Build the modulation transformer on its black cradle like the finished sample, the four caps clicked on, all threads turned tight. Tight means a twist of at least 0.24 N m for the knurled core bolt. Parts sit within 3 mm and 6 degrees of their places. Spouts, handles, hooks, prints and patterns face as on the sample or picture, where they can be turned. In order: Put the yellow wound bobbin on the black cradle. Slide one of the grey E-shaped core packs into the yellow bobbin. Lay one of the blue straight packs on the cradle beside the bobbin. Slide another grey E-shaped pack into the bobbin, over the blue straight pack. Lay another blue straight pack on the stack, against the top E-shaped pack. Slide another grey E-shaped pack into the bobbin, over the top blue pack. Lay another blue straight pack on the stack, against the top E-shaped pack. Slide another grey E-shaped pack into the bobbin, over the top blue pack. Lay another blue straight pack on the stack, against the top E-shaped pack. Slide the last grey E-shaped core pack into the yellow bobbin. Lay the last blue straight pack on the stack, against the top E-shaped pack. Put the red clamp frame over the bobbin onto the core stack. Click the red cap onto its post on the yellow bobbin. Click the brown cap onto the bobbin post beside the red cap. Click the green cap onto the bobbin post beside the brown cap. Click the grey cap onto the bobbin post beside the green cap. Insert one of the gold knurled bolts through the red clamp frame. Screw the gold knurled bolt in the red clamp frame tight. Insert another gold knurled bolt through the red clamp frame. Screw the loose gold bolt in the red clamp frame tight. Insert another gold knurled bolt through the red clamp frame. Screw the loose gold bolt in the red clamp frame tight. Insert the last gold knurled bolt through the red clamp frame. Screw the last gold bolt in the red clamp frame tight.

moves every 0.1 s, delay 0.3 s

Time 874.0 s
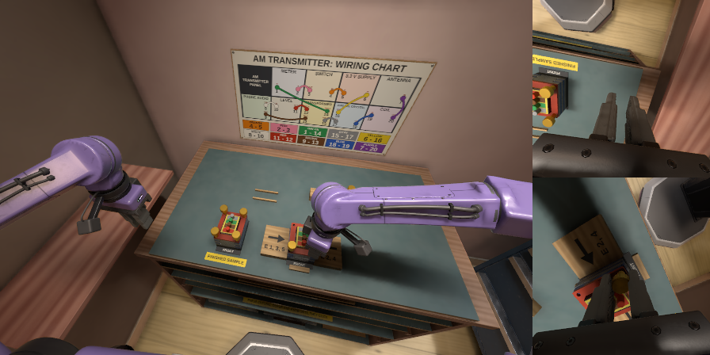C548 R533643311500600500452500412023e607559285 L422619319500600500402500518017e367575256 E505548

R500500500500581500500
R500500500500582500500e487478499
R500500500500582500500
R500500500500578500500e485478498
R500500500500557500500
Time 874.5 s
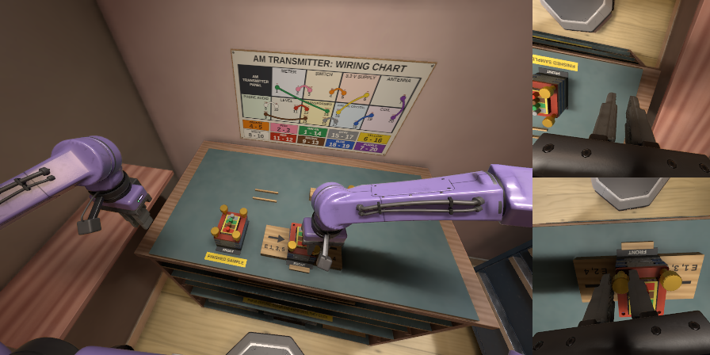C548 R533643311500600500401500516023e603550285 L422619319500600500402500518017e367575256 E505548

hold
hold
R500500500500503500500
hold
hold
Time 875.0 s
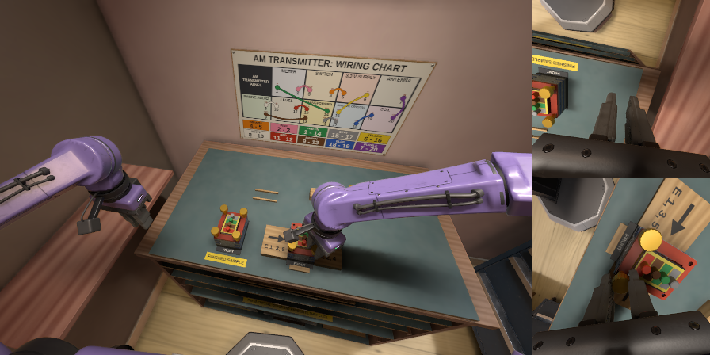C548 R533643311500600500451500587023e598542284 L422619319500600500402500518017e367575256 E505548

R500500500500500500510
R500500500500500500507
hold
hold
R501500500500487500500
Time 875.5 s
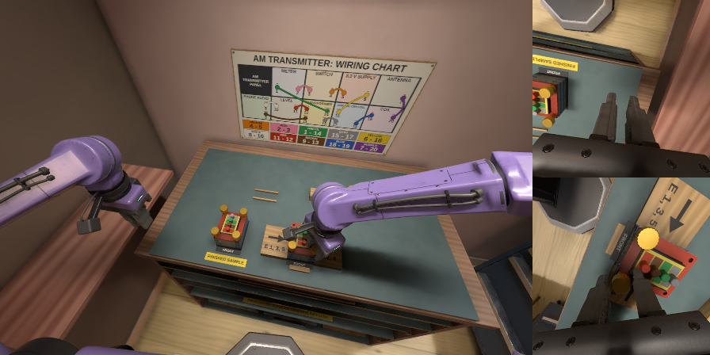C548 R533643311500600500456500590032e598542284 L422619319500600500402500518017e367575256 E505548

R501500500500463500500e509513501
R500500500500440500500
R500500500500425500500e516525502
R500500500500420500500
R500500500500419500500e515527502
R500500500500419500500
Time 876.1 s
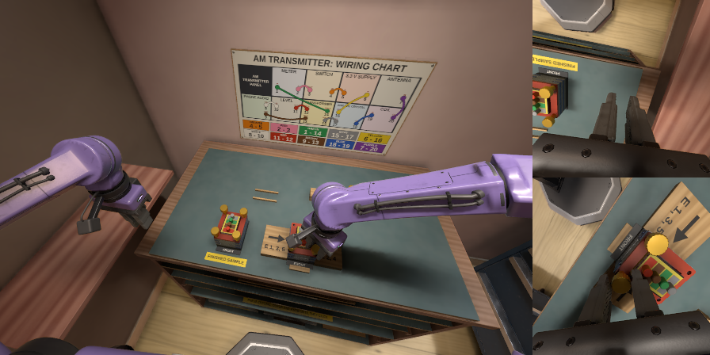C548 R533643311500600500431500573030e600544284 L422619319500600500402500518017e367575256 E505548

R501500500500419500500e511525501
R501500500500418500500e510522500
R501500500500418499500e510523500
R500500500500418499500
R500501500500419500500e507521500
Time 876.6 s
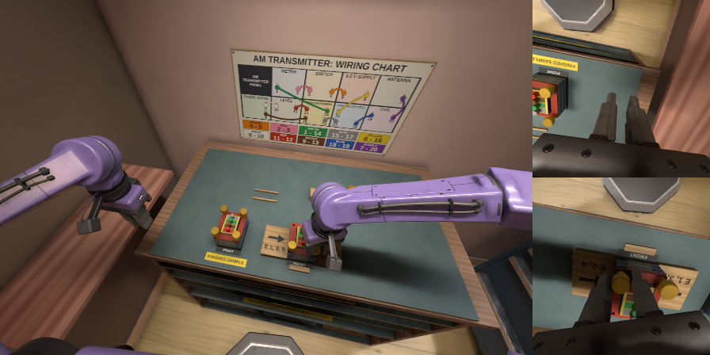C548 R533643311500600500404500472030e605554285 L422619319500600500402500518017e367575256 E505548

R500501500500419500500
R500500500500419500500e507521499
R500500500500418500500
R500500499500418500500e505520499
R500500500500418500500
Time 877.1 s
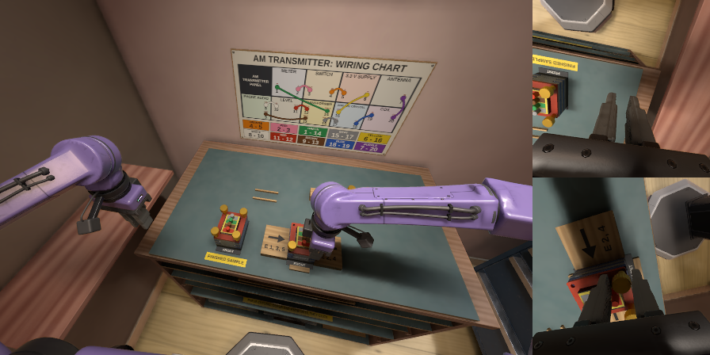C548 R533643311500600500484500401030e609562285 L422619319500600500402500518017e367575256 E505548

R500500500500418500500e506519498
R500500500500418500500
R500500500500419500500e504520498
R500500500500419500500
R500500500500419500500
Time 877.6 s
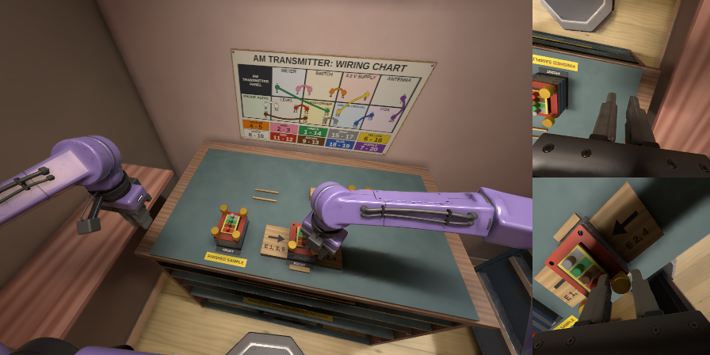C548 R533643311500600500575500434030e611569284 L422619319500600500402500518017e367575256 E505548

R500500500500418500500e502516498
R500500500500418500500
R500500499500432501470
R500500500500456500500e502511498
R500500500500479500500
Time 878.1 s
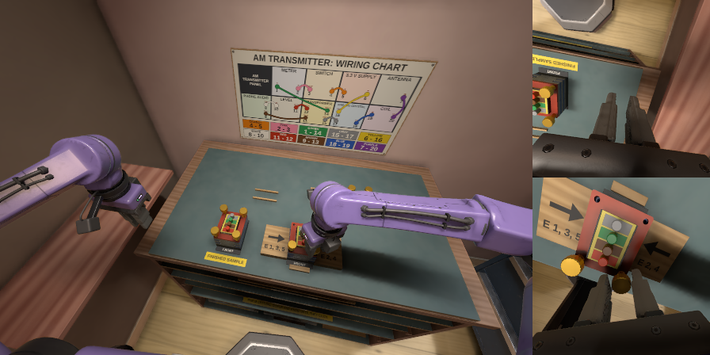C548 R533642311500600500587500549030e611575284 L422619319500600500402500518017e367575256 E505548

hold
R500500500500512500500
R500500500500537500500
R500500500500560500500e501486501
R500500500500575500500
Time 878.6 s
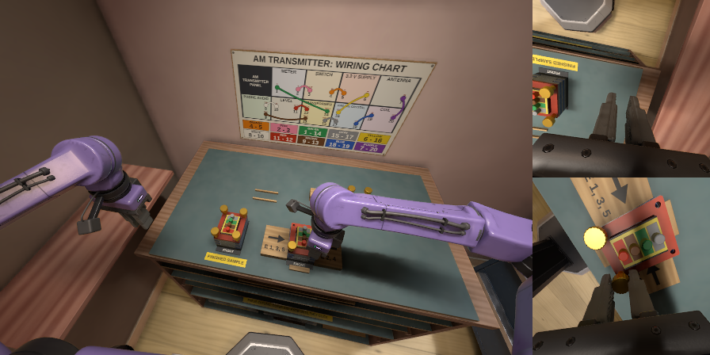C548 R533643311500600500544500590023e612580283 L422619319500600500402500518017e367575256 E505548

R500500500500580500500e500486501
R500500500500581500500
R500500500500581500500e498487501
R500500500500582500500
R500500500500582500500e497483501
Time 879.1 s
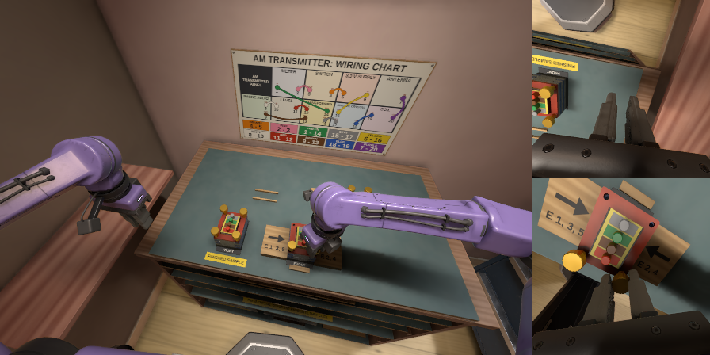C548 R533643311500600500592500538023e611575284 L422619319500600500402500518017e367575256 E505548

R500500500500582500500e497483501
R500500500500581500500
R500500500500581500500e496483501
R500500500500582500500
R500500500500582500500e494483501
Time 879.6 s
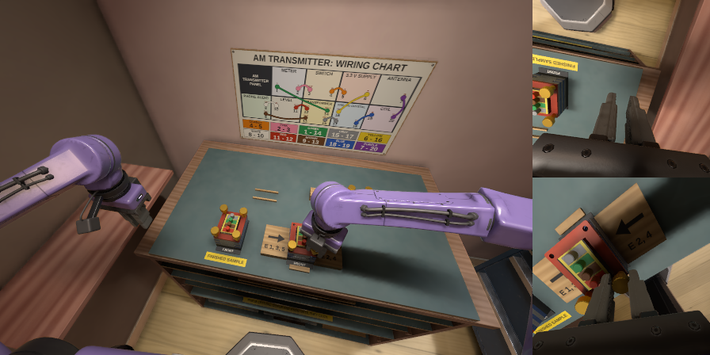C548 R533642311500600500575500434023e610569284 L422619319500600500402500518017e367575256 E505548

R500500500500582500500
R500500500500582500500e492482501
R500500500500582500500
R500500500500582500500e492481500
R500500500500581500500
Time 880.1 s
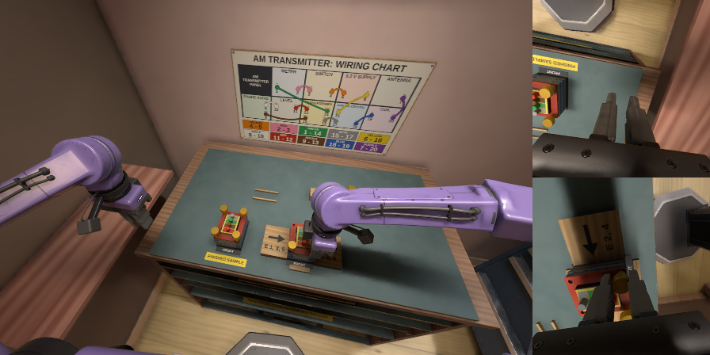C548 R533643311500600500473500404023e608562285 L422619319500600500402500518017e367575256 E505548

R500500500500581500500e490480500
R500500500500581500500
R500500500500582500500e488478499
R500500500500582500500
R500500500500582500500e485477498
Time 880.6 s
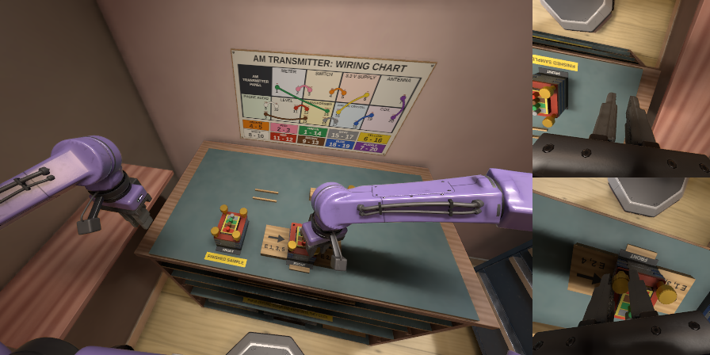C548 R533643311500600500404500472023e605553285 L422619319500600500402500518017e367575256 E505548

R500500500500568500500
R500500500500544500500
R501500500500521500500
hold
hold
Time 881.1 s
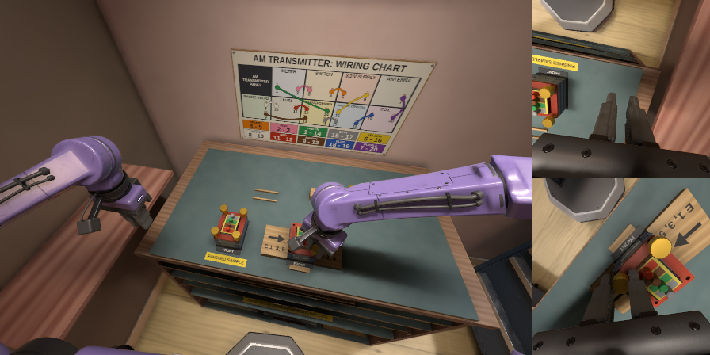C548 R533643311500600500440500580023e599544284 L422619319500600500402500518017e367575256 E505548

hold
R500500500500500500510
R500500500500500500507
R500500500500496500500
R500500500500475500500e507510501
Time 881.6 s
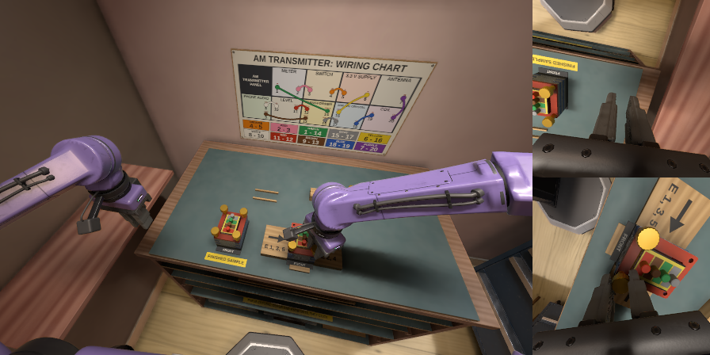C548 R533643311500600500455500590023e598542284 L422619319500600500402500518017e367575256 E505548

R500500500500451500500
R500500500500431500500e516524502
R501500500500422500500
R500500500500419500500e515526502
R500500500500419500500
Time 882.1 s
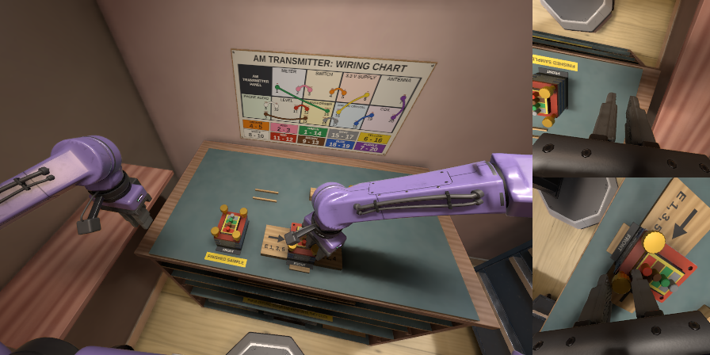C548 R533643311500600500438500579030e600544284 L422619319500600500402500518017e367575256 E505548

R500500500500419500500e512525501
R500500500500419500500
R500500500500419500500e511524500
R500500500500418500500
R500500500500418500500e508522500
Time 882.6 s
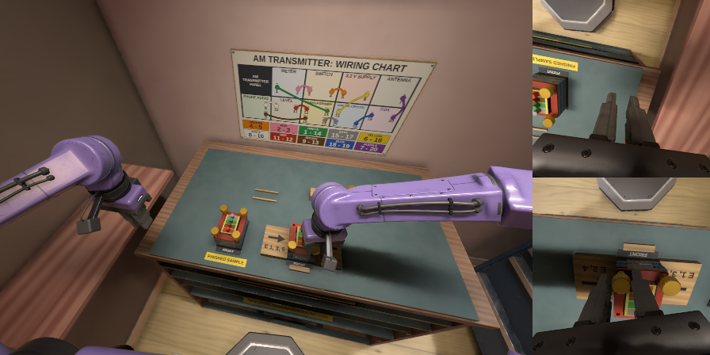C548 R533643311500600500402500482030e605553285 L422619319500600500402500518017e367575256 E505548

R500500500500418500500
R500500500500419500500e507521499
R500500500500419500500
R500500500500419500500e506520499
R500500500501418500500
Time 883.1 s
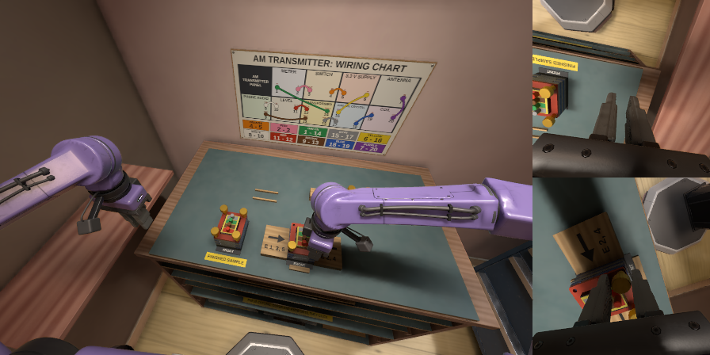C548 R533643311500600500473500404030e608562285 L422619319500600500402500518017e367575256 E505548

R500500500500418500500e504519499
R500500500500418500500
R500500500500419500500e504519498
R500500500500419500500
R500500500500419500500e504518498
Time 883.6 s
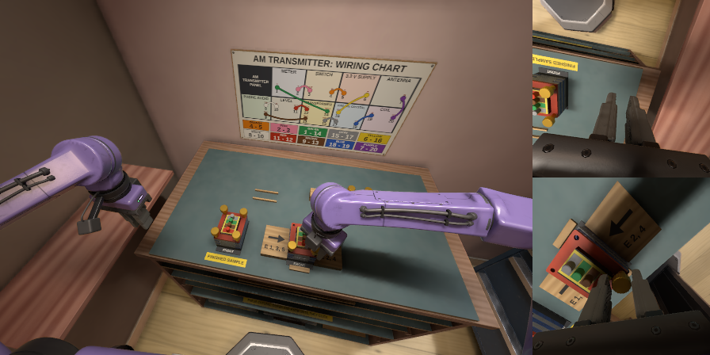C548 R533643311500600500567500426030e610569284 L422620319500600500402500518017e367575256 E505548

R500500500500418500500
R500500500500418500500e504517497
R500500500500422500470
R501500500500443500500
hold
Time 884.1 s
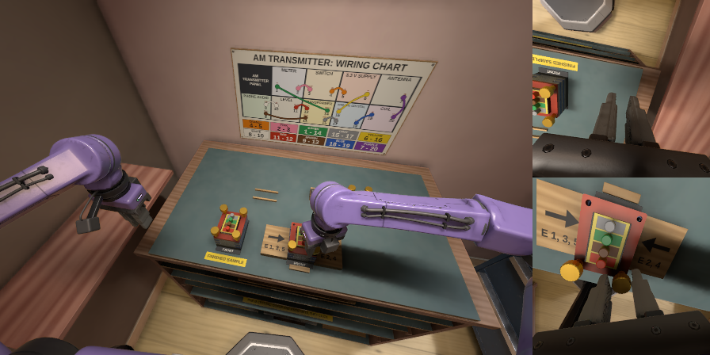C548 R533642311500600500592500539030e611575284 L422619319500600500402500518017e367575256 E505548

hold
R500500500500501500500
R500500500500524500500e501497500
R500501500500549500500
R500501500500569500500e500489501
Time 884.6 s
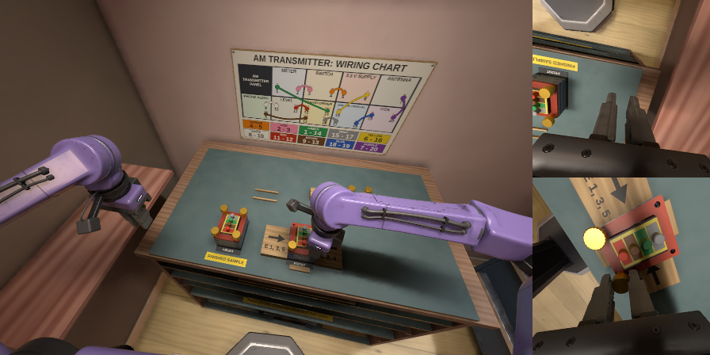C548 R533642311500600500544500590023e612579283 L422619319500600500402500518017e367575256 E505548

R500501500500578500500
R500501500500581500500e499488501
R500501500500581500500
R500501500500582500500
R500501500500582500500e498484501
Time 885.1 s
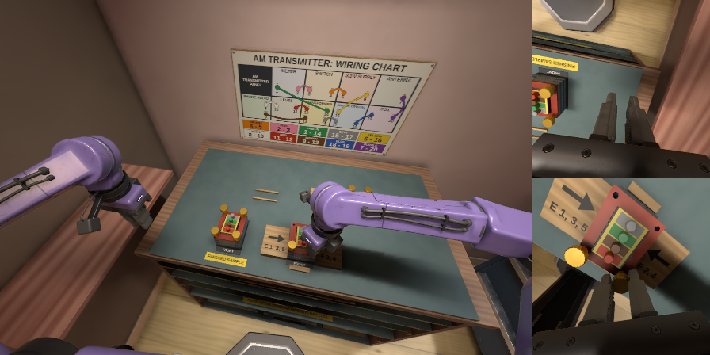C548 R533643312500600500582500558023e612576284 L422619319500600500402500518017e367575256 E505548

R500501500500582500500
R500501500500581500500e497485501
R500501500500581500500
R500501500500581500500e496484501
R500501500500582500500
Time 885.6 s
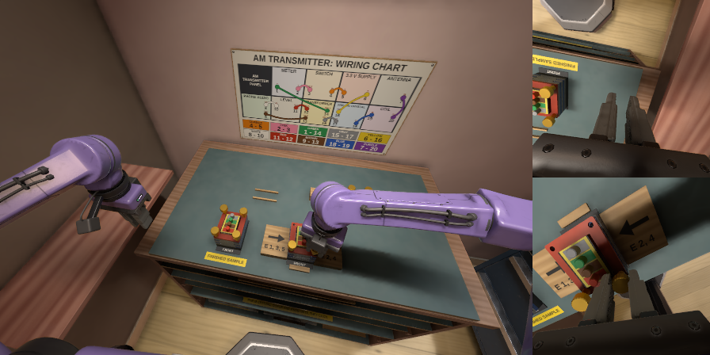C548 R533643312500600500582500442023e611570284 L422619319500600500402500518017e367575256 E505548

R500501500500582500500e494483501
R500501500500582500500e493482501
R500501500500582500500
R500501500500582500500e491481501
R500501500500582500500
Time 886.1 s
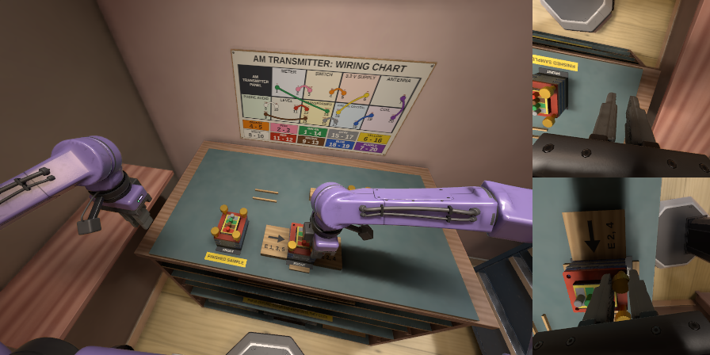C548 R533643312500600500484500401023e609563285 L422619319500600500402500518017e367575256 E505548

R500501500500581500500e490480500
R500501500500581500500e489479500
R500501500500581500500e488479500
R500501500500582500500e487478500
R500501500500582500500
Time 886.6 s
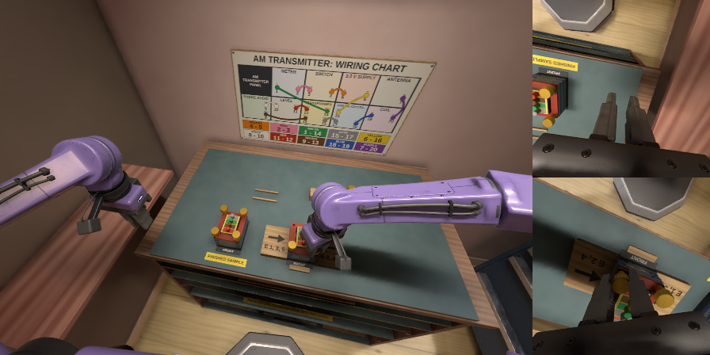C548 R533643311500600500404500472023e605554285 L422619319500600500402500518017e367575256 E505548

R500501500500578500500e485476498
R501501500500557500500
hold
R501501500500513500500
hold
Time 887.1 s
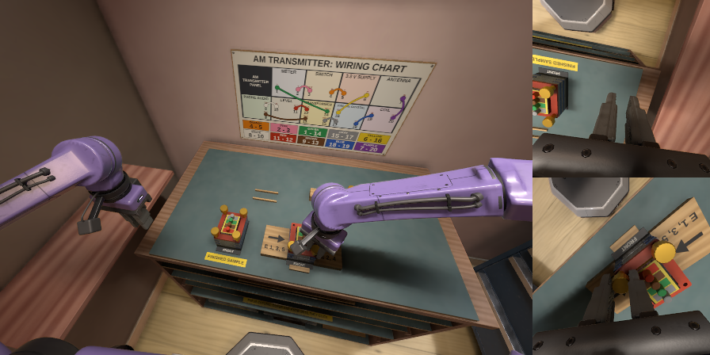C548 R533643311500600500432500573023e600545285 L422620319500600500402500518017e367575256 E505548

hold
hold
R501501500500499500510
R501501500500499500507
R500500500
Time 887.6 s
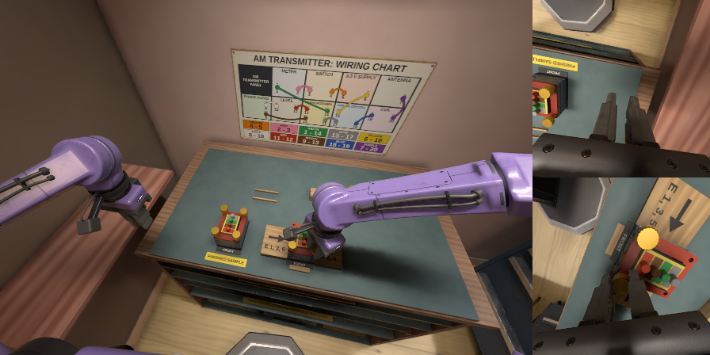C548 R533643311500600500456500590023e599542284 L422619319500600500402500518017e367575256 E505548

hold
R499499500500487500500
R499500500500465500500e508513502
R500500500500444500500
R501500500500431500500e515524502
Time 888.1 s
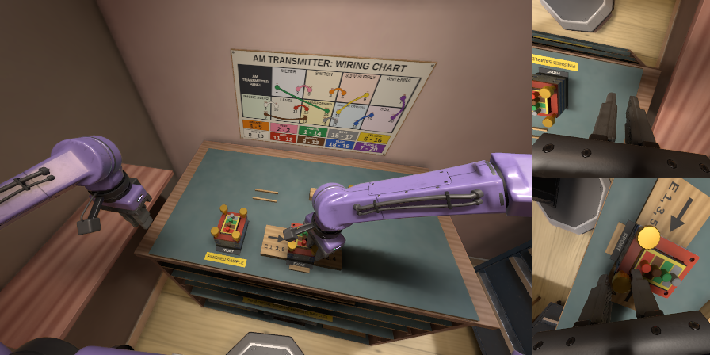C548 R533643311500600500456500590030e598542284 L422619319500600500402500518017e367575256 E505548

R501500500500426500500
R500500500500425500500e514525501
R500500500500425500500
R500500500500425500500e510523501
R501500500500425500500
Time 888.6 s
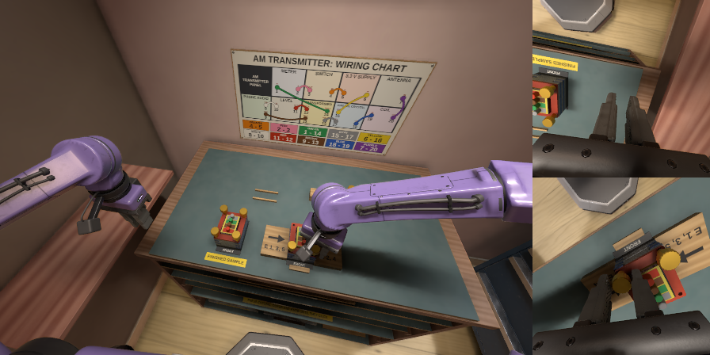C548 R533643311500600500409500542030e602549284 L422619319500600500402500518017e367575256 E505548

R501500500500424500500e509521500
R500500500500424500500
R500500500500424500500e507521500
R500500500500425500500
R500500500501425500500e506519499
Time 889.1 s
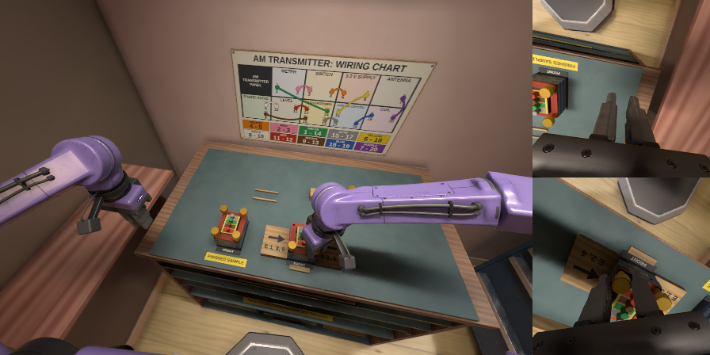C548 R533643311500600500412500452030e607557285 L422619319500600500402500518017e367575256 E505548

R500500500501425500500
R500500500501424500500e505519499
R500500500500424500500
R500500500500425500500e504519499
R500501500500425500500
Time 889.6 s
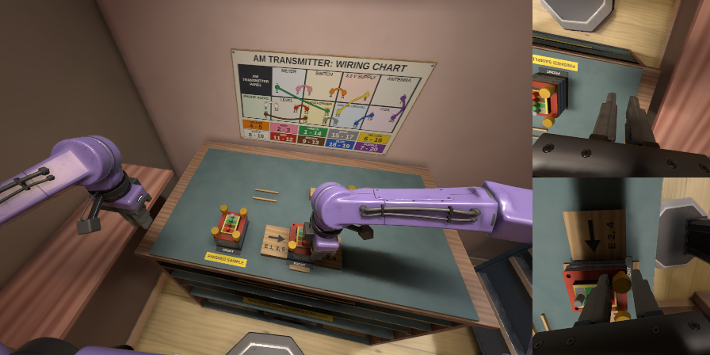C548 R533643311500600500507500400030e609564284 L422619319500600500402500518017e367575256 E505548

R500501500500425500500e503519499
R500500500500424500500
R500500500500424500500
R500500500500424500500e503515499
R500500500500425500500
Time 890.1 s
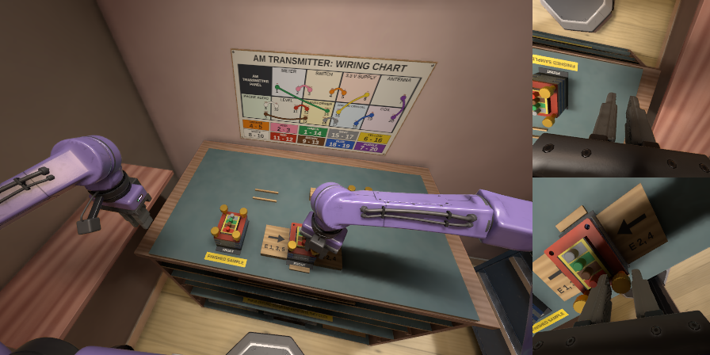C548 R533643311500600500584500446030e611571284 L422619319500600500402500518017e367575256 E505548

R500500500500425500500e502518498
R501500500500425500500
R500500500500437500470
R500500500500459500500
R500500500
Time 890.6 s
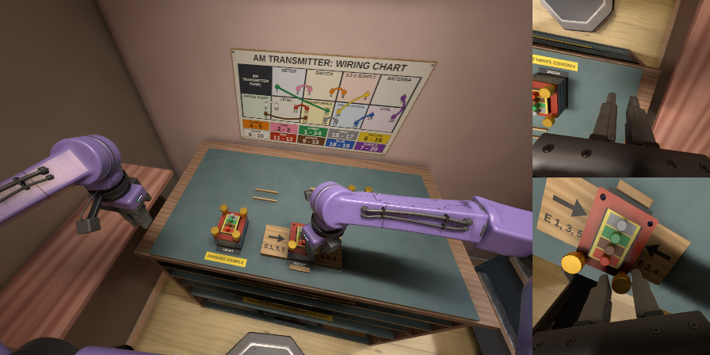C548 R533643311500600500584500554030e612577284 L422619319500600500402500518017e367575256 E505548

hold
R500500500500511500500
R500500500500535500500e501495500
R500500500501558500500
R500500500501572500500e501488500
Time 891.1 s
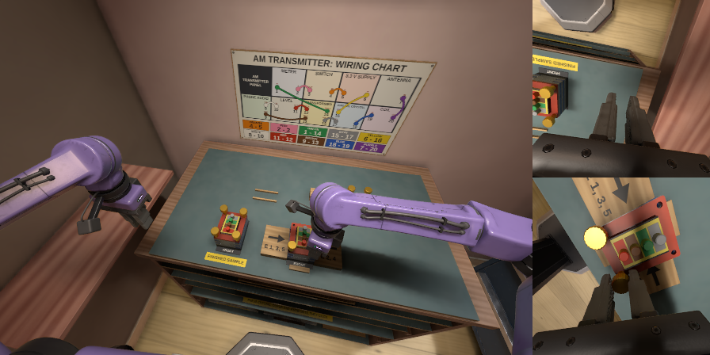C548 R533643311500600500542500591023e612580283 L422619319500600500402500518017e367575256 E505548

R500500500501577500500
R500500500501578500500e499488501
R500500500501578500500
R500500500501578500500
R500500500500578500500e498484501
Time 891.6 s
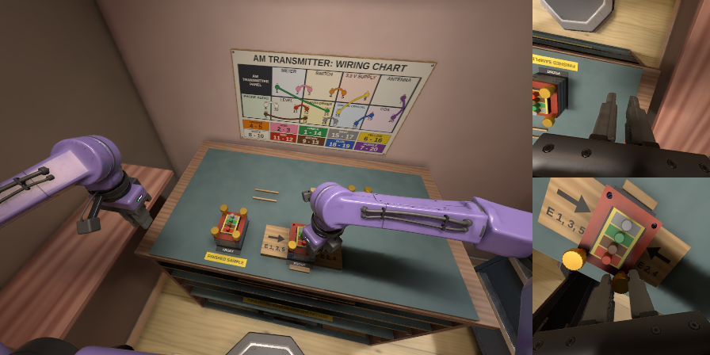C548 R533643311500600500591500542023e612576284 L422619319500600500402500518017e367575256 E505548

R500500500500579500500
R500500500500579500500e497486501
R500500500500579499500
R500500500500578499500e495485502
R500500500500578499500
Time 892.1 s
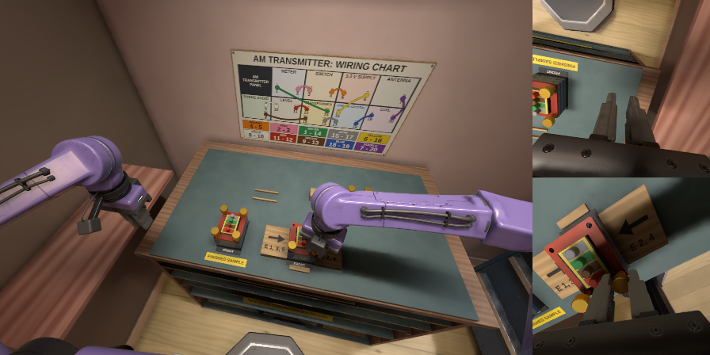C548 R533643311500600500580500441023e611570284 L422620319500600500402500518017e367575256 E505548

R500500500500578500500e494483501
R500500500500579500500
R500500500500579500500e493482501
R500500500500579500500
R500500500500578500500e493482500
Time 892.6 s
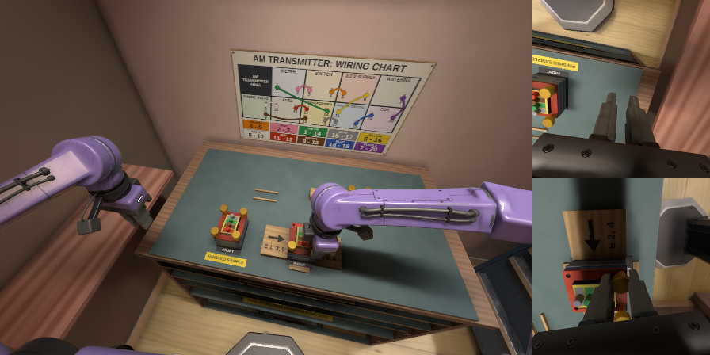C548 R533643311500600500486500401023e609563285 L422619319500600500402500518017e367575256 E505548

R500500500500578500500
R500500500499578500500e491480500
R500500500499579500500e489479500
R500500500500579500500
R500500500500580500500e487478499
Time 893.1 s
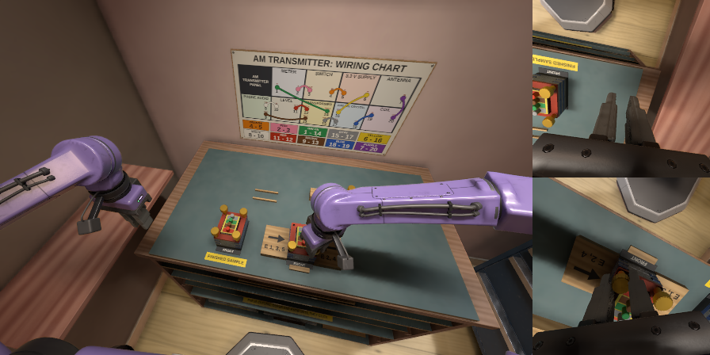C548 R533643311500600500406500465023e606555285 L422619319500600500402500518017e367575256 E505548

R500500500500567500500
R500500500500545500500
hold
hold
hold
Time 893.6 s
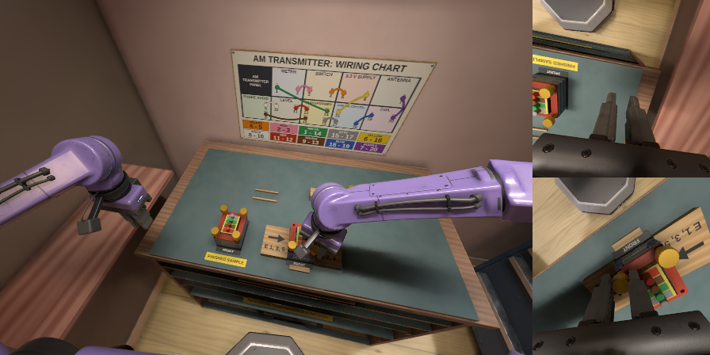C548 R533643311500600500417500556023e601547285 L422619319500600500402500518017e367575256 E505548

hold
R500500500500501500510
R500500500500501500507
hold
hold
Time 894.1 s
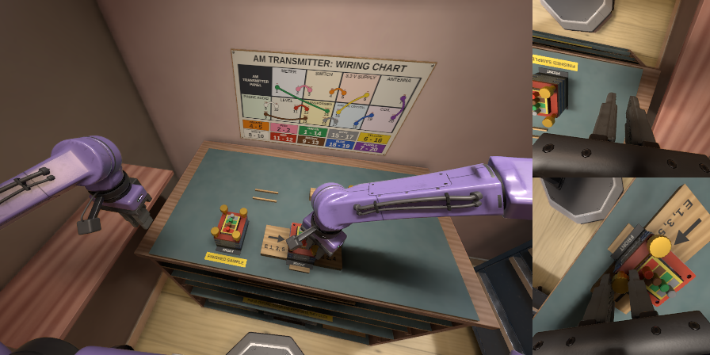C548 R533643311500600500436500577023e600545285 L422619319500600500402500518017e367575256 E505548

hold
hold
R500491500
R502484502500498500500
R510482513500488500500e512501491
R519486526500475500500e518513493
